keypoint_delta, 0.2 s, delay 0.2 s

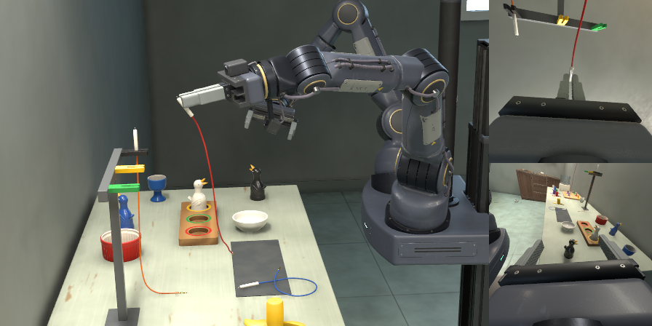R 51 555 2116, -17 19 -97, -96 -26 12, 110. L -106 298 1349, -94 15 -30, 30 -1 -95, 5. Camera 715, -1 29 96, 100 3 0

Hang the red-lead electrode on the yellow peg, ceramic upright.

R500500500500500500500500500 L474554505496439504499439493
